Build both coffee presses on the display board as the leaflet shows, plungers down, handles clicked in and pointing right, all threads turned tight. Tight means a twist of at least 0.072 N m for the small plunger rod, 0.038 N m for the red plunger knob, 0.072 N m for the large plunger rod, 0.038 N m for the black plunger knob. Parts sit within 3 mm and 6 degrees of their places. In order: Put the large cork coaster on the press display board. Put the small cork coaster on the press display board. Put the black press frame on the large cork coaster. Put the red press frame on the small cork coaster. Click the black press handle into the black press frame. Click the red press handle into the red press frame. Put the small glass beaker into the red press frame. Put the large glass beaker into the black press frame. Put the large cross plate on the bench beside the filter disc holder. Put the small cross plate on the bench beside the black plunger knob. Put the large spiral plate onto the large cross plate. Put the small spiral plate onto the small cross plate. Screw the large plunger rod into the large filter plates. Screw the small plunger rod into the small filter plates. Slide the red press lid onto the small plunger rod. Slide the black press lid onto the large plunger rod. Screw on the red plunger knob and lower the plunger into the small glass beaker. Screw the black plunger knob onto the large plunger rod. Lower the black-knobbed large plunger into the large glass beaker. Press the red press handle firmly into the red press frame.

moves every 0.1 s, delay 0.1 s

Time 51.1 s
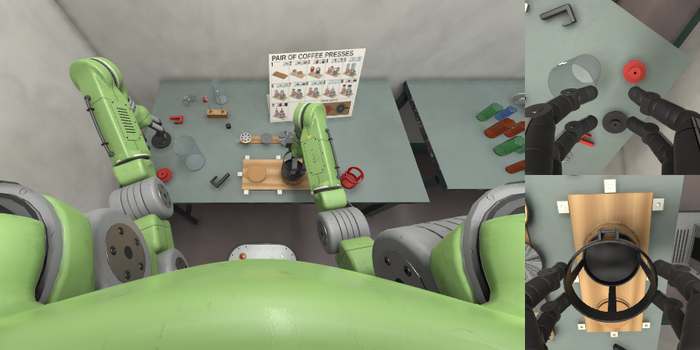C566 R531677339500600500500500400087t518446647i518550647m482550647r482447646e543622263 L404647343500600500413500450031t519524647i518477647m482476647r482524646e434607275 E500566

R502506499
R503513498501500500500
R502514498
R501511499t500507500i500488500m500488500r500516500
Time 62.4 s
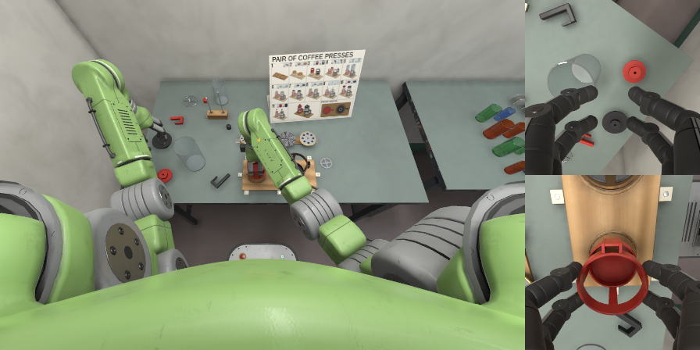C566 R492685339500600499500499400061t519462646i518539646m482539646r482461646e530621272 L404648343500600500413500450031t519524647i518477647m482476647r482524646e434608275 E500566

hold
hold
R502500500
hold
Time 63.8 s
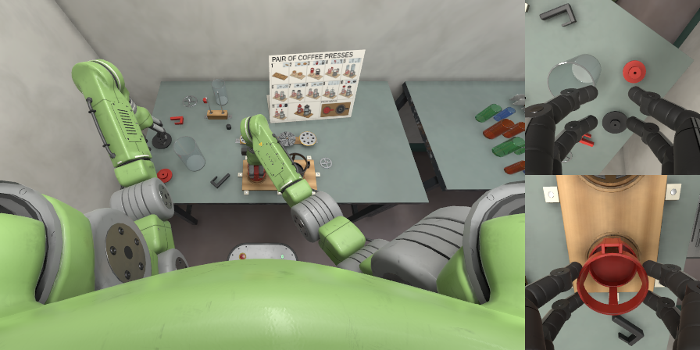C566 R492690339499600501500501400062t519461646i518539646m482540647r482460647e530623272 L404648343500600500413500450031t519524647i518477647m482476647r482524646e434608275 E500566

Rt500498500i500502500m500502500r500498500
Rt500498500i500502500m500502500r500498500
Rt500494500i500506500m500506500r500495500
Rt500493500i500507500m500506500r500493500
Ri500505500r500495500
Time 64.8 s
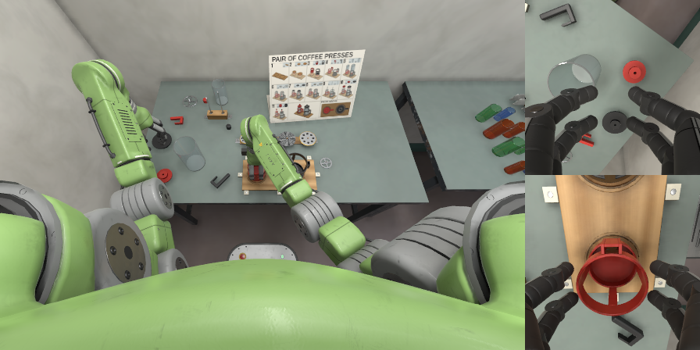C566 R492690339499600501500501400079t519452646i518547646m482547647r482452647e530623271 L404648343500600500413500451031t519524647i518477647m482476647r482524646e434608275 E500566

L528518494500518500500t500493498i500509498m500509498r500491498
L542528491500528500500t500499500i500501500m500501500r500498500
R501497499 L551534490500534500500t500496499i500506498m500505498r500494498
R501491499 L554538490500536499500t500502501i500498501m500498501r500502501
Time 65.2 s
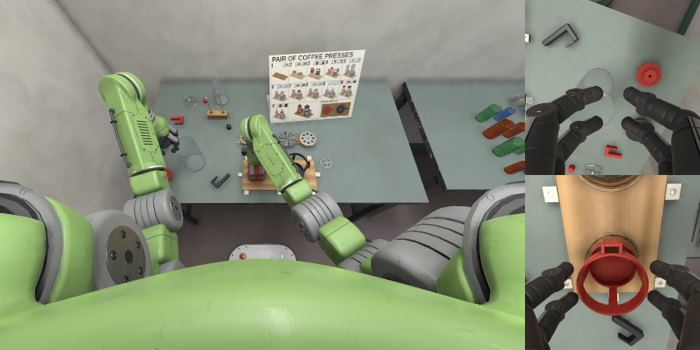C566 R492690339499600500500500400079t519452646i518547646m482547647r482452647e530623271 L416657341500600500402500478021t519519646i518482646m482481646r482519646e439612270 E500566

R502484499t500504500i500497500m500497500r500503500 L554538490500536499500
R505476499t500509500i500491500m500491500r500509500 L551540490500535500500t500502501
R512470500t500512500i500488500m500488500r500512500 L549543491501533500500
R530471500t500512500i500488500m500488500r500512500 L546546491501531499500
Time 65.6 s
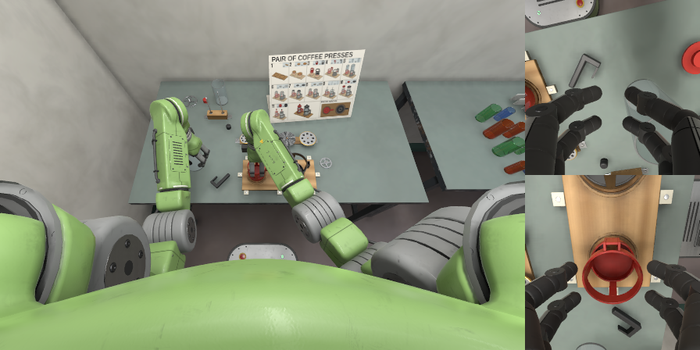C566 R493683339499600501500501400068t519458647i518542646m482542647r482458647e530622271 L437673337499600500404499528023t519520647i518481646m482480646r482520647e445620262 E500566

R548475501t500511500i500488500m500488500r500512500 L542547492500528499500
R560478501t500511500i500489500m500488500r500512500 L535541493500523499500
R564479502t500503499i500494499m500494499r500506499 L527531495501517499500
R565480502499500499500t500501500i500499500m500499500r500501500 L514517497501509499500
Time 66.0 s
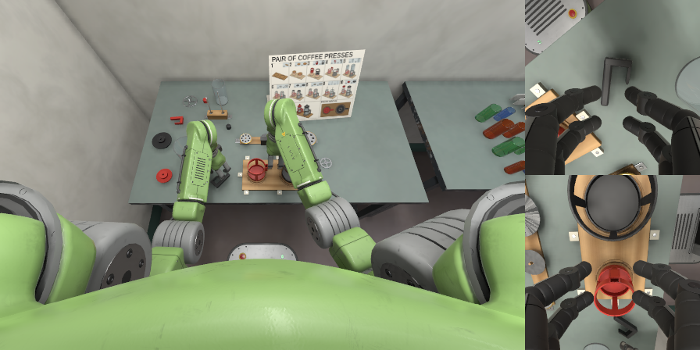C566 R512672340498600501500501400040t519473647i518528647m482528647r482472647e537619267 L453691334500600499421500561023t519520647i518481647m482480647r482520647e449627258 E500566

R565480501t500501500i500499500m500499500r500501500
R563480501t500507499i500492499m500492499r500508499
R564481501t500501500i500498500m500498500r500502500 L499499500501500500500
R564481501t500502500i500496500m500496500r500504500
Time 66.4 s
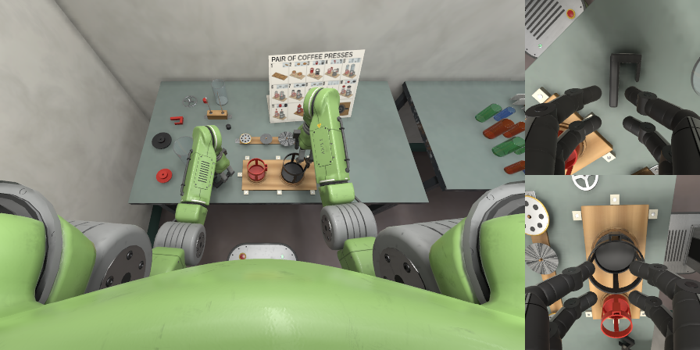C566 R538664341498600500500500400032t519476646i518524646m482524646r482476646e544616265 L455694334500600500424500565023t519520647i518481647m482480647r482520647e449628257 E500566

R565480501t500499501i500502501m500502501r500498501
R565480502
R564480502
R564480502500500498500 L500499499
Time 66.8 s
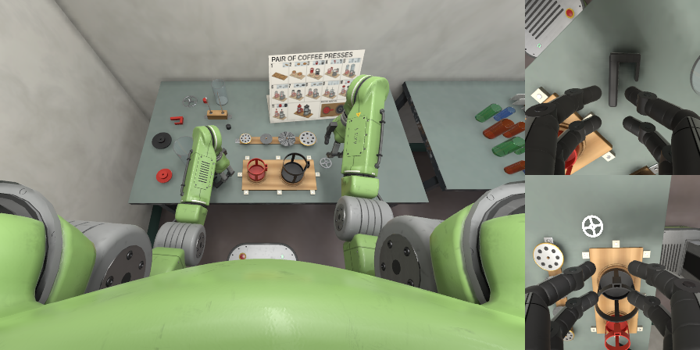C566 R564656342498600500500500400033t519475647i518524647m482524647r482476647e550611267 L455694334500600501425500566023t519520647i518481647m482480647r482520647e449628257 E500566

R562480501
R552482500
R540487500
R522492499
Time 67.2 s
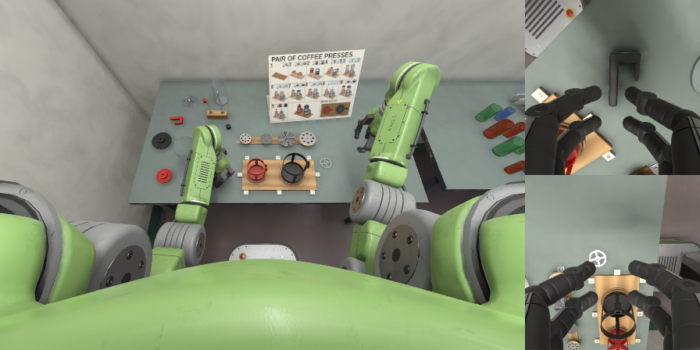C566 R587649342499600500500500400034t519475647i518525647m482525647r482475647e558604272 L455694334500600501424500566023t519520647i518481647m482480647r482520647e449628257 E500566

hold
R499499499
hold
L499502499
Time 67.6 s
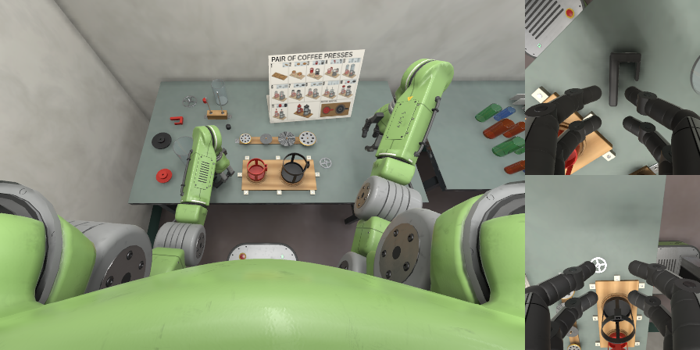C566 R591648342500600500500500400034t519475647i518525647m482525647r482475647e560603273 L455694334500600501424500566023t519520647i518481647m482480647r482520647e449628257 E500566

L500511500
L500522500499500500500
L499529500
L499530500
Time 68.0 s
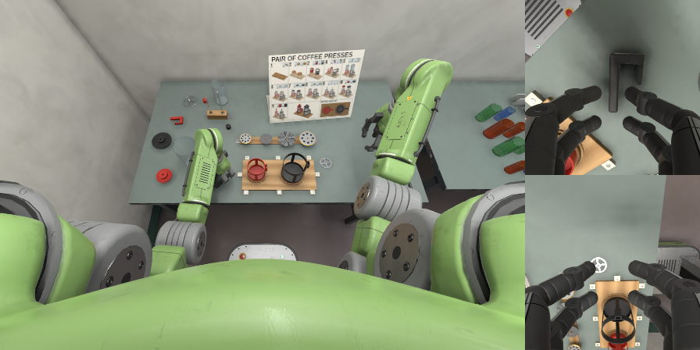C566 R591648342500600500500500400034t519475647i518525647m482525647r482475647e560603274 L455700334500600499425501566023t519520647i518481647m482480647r482520647e449629258 E500566

L499524500
L499515499
L499506499
hold
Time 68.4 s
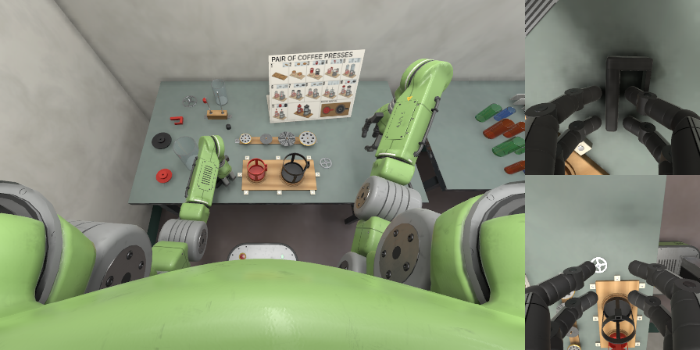C566 R591648342500600500500500400034t519475647i518525647m482525647r482475647e560603273 L455709334500600499424501566023t519520647i518481647m482480647r482520647e449631259 E500566

hold
Lt500497500i500503500m500503500r500497500
Lt500495500i500505500m500505500r500495500
Lt500495500m500505500
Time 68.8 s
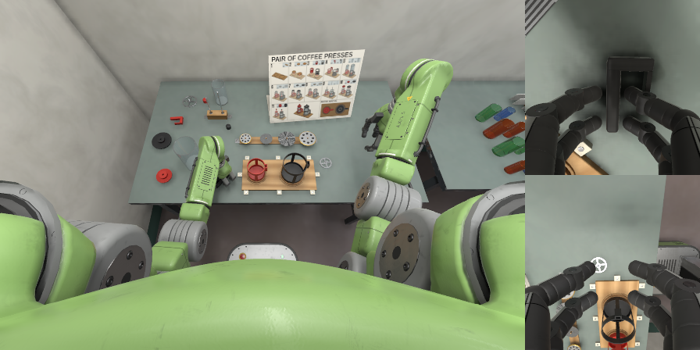C566 R591648342500600500500500400034t519475647i518525647m482525647r482475647e560603273 L455709335500600500424500566020t519518647i518482647m482481647r482519647e449632259 E500566

Lt500495500i500505500m500505500r500495500
Lt500495500i500505500m500505500r500495500
Lt500495500i500505500m500505500r500495500
L500501499t500498499i500502499m500502499r500498499
Lt500492496i500511495m500511495r500490495
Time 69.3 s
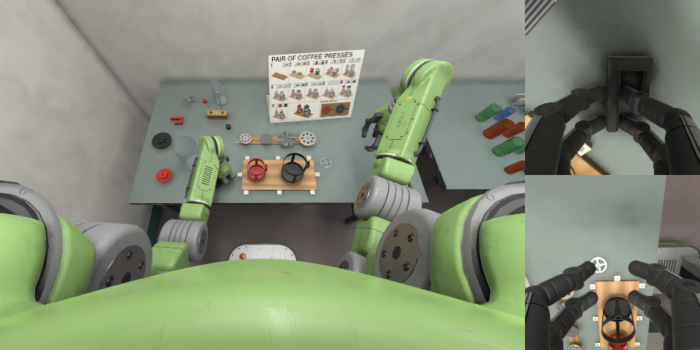C566 R591648342500600500500500400034t519475647i518525647m482525647r482475647e560603273 L455709335500600500424500566011t519513648i518486647m482487647r482514647e449631259 E500566

Lt500486493i500520490m500519490r500481491
Lt500482491i500525487m500524487r500476488
Lt500483492m500523489
Li500524488
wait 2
L499493501500495500500
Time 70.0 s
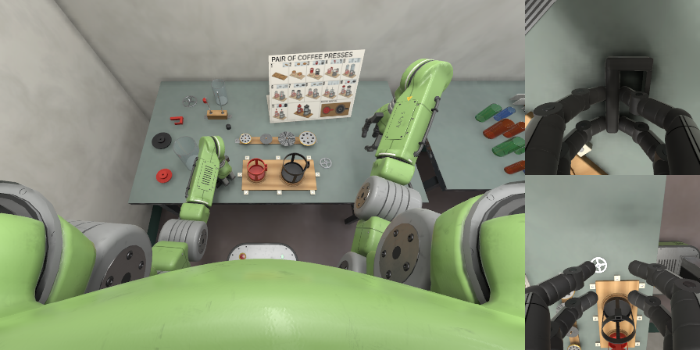C566 R591648342500600500500500400034t519475647i518525647m482525647r482475647e560603273 L455709335500600500424500566008t519512646i518488646m482488646r482512646e449632259 E500566

L497488504500490500500
L495489509500481500500
L493496512500474500500
L494501512500475500500
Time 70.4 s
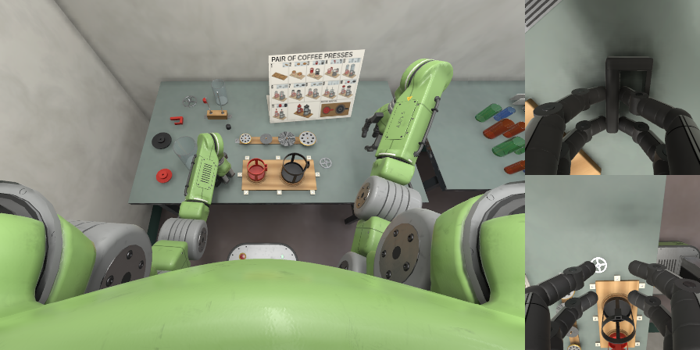C566 R591648342500600500500500400034t519475647i518525647m482525647r482475647e560603273 L454706337500600500416500554008t519512646i518487646m482488646r482512646e449631261 E500566

L495504509500480500500
L497506505500488500500
L499507501t500488494i500519491m500517492r500483492
L499506499t500496499i500507498m500506498r500494498
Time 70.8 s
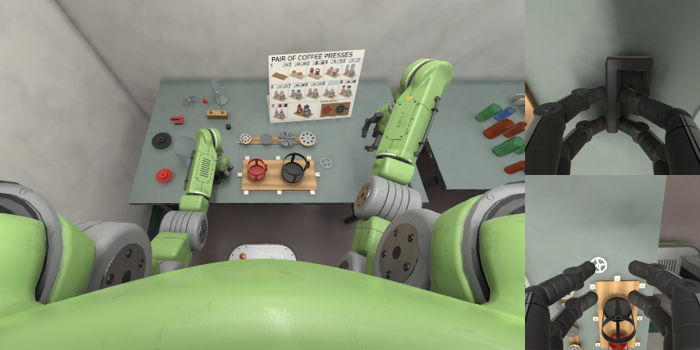C566 R591648342500600500500500400034t519475647i518525647m482525647r482475647e560603273 L452708340500600499404501528008t519512646i518487646m482488646r482512646e449631265 E500566

Lt500501500i500499500m500499500r500501500
Lt500501500i500499500m500499500r500501500
L500500499t500502500i500498500m500499500r500502500
Lt500502500i500498500m500498500r500502500
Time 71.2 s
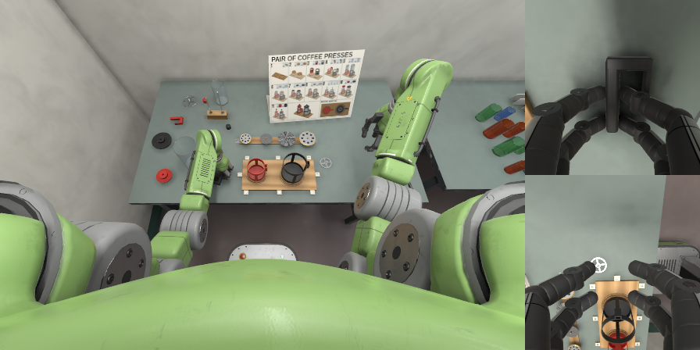C566 R591648342500600500500500400034t519475647i518525647m482525647r482475647e560603273 L452709341500600499404500527013t519514646i518485646m482486646r482515646e448632265 E500566

Lt500505500i500495500m500495500r500505500
Lt500506500i500494500m500494500r500506500
Lt500507500r500507500
Li500498500
Lr500504501
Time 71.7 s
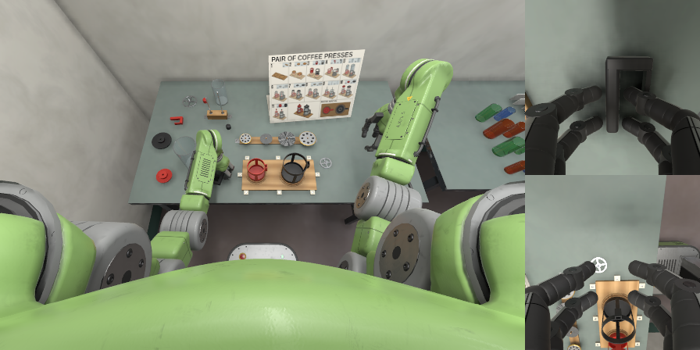C566 R591648342500600500500500400034t519475647i518525647m482525647r482475647e560603273 L452709341500600499404500527024t519520646i518480646m482481646r482520646e449632265 E500566

Lt500499500r500500501
Lt500496499i500507498m500506498r500494499
Lt500489497i500516495m500515495r500485495
Lt500484494i500524490m500523490r500477490
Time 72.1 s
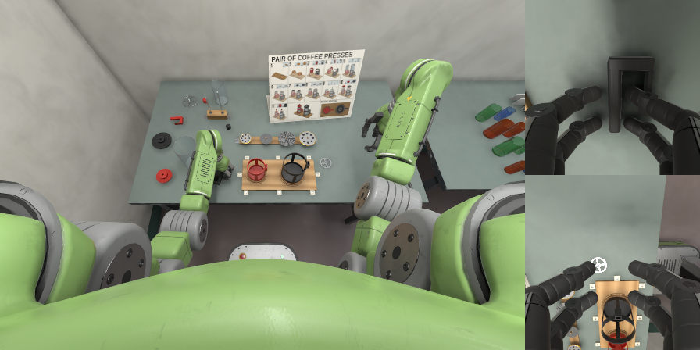C566 R591648342500600500500500400034t519475647i518525647m482525647r482475647e560603273 L452709341500600499404500527020t519519646i518483645m482483645r482519646e449632265 E500566

Lt500503501i500493502m500494502r500504502
L500497499t500506502i500489503m500490503r500507503
L500491499t500507503i500487504m500488504r500508504
L500485500t500505501i500492501r500506501
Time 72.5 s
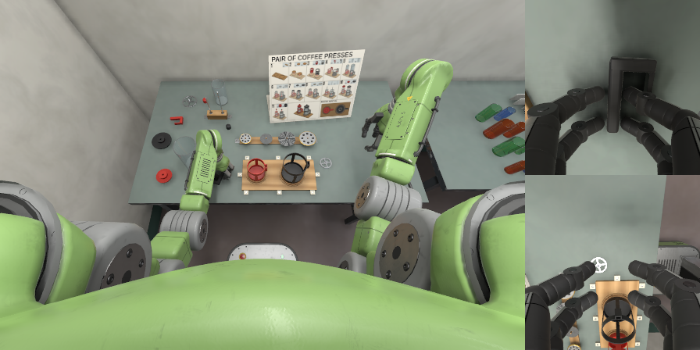C566 R591648342500600500500500400034t519475647i518525647m482525647r482475647e560603273 L452709340500600499404500527022t519519646i518482646m482482646r482519646e449632265 E500566

L501477506t500504500m500496500r500504500
L503473513
L505471520t500501500
L506476521500500500500
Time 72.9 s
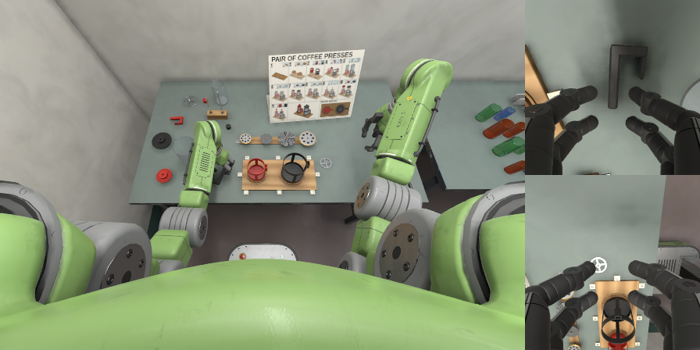C566 R591648342500600500500500400034t519475647i518525647m482525647r482475647e560603274 L453700344500600499404500527032t519524647i518476647m482476647r482523647e449630267 E500566

L504485514
hold
L500499499
hold
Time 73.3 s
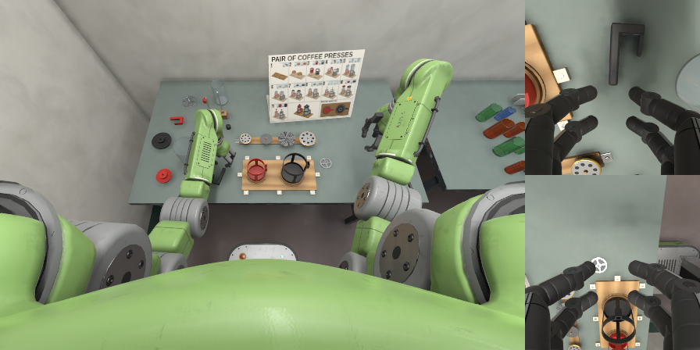C566 R591648342500600500500500400034t519475647i518525647m482525647r482475647e560603273 L455695349500600499404500527032t519524647i518476646m482476646r482524647e449627272 E500566

hold
hold
hold
hold
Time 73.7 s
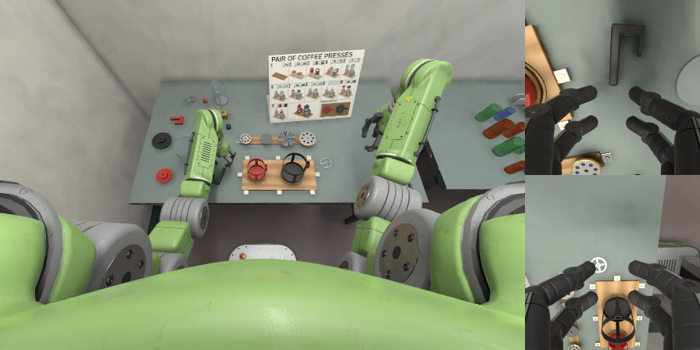C566 R591648342500600500500500400034t519475647i518525647m482525647r482475647e560603273 L455694349500600500404500527032t519524647i518476646m482476646r482524647e450627272 E500566

L500500499
hold
hold
hold
L499511499500501500500e500500502
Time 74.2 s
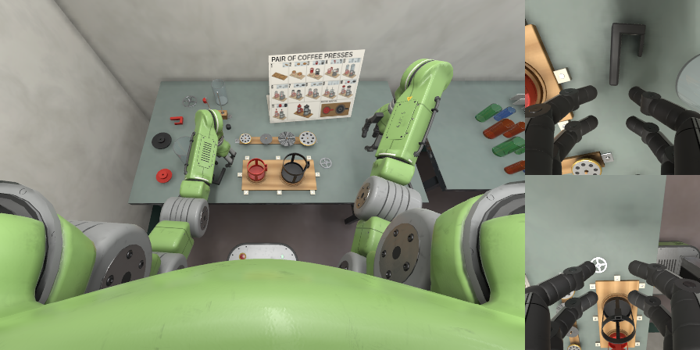C566 R591648342500600500500500400034t519475647i518525647m482525647r482475647e560603273 L455695349500600500404500527032t519524647i518476646m482476646r482524647e450627272 E500566

L499522500e500502503
L499530499501501500500e500505504
L499529500501501500500
L499523499501501500500
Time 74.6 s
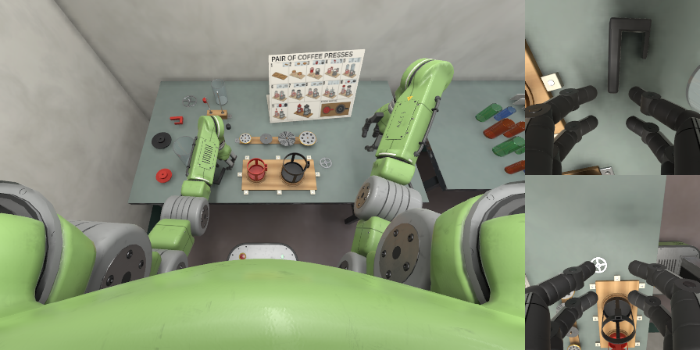C566 R591648342500600500500500400034t519475647i518525647m482525647r482475647e560602273 L455704349500600500404500529032t519524647i518476646m482476646r482524647e450627273 E500566

L499514499
L500506499
L500502499
hold
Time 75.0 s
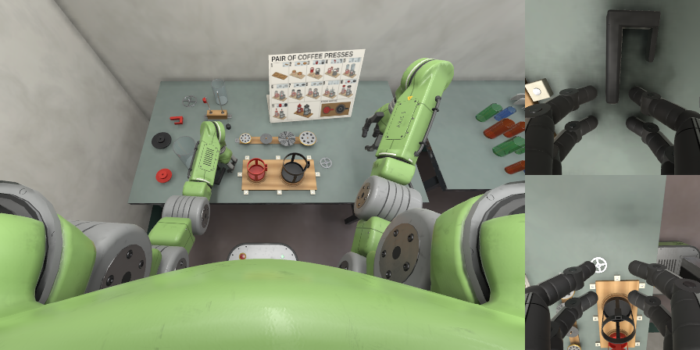C566 R591647342500600500500500400034t519475647i518525647m482525647r482475647e560602273 L455709350500600500404500529032t519524647i518476646m482476646r482524647e450629274 E500566

Lt500497500i500502500m500502500r500497500
Lt500495500i500505500m500505500r500495500
Lt500495500
Lt500495500i500505500m500505500r500495500
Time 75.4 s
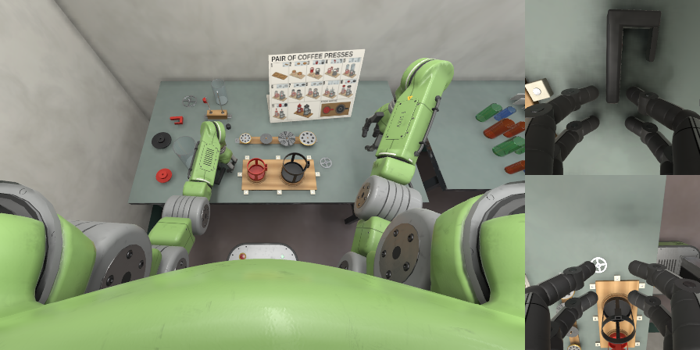C566 R591648342500600500500500400034t519475647i518525647m482525647r482475647e560602273 L455709350500600501404500529026t519521647i518479646m482479646r482522647e450629274 E500566

Lt500495500i500505500m500505500r500495500
Lt500494500i500504500m500505500r500495500
Lt500494500i500505500m500505500r500495500
Lt500494500i500505500m500505500r500495500
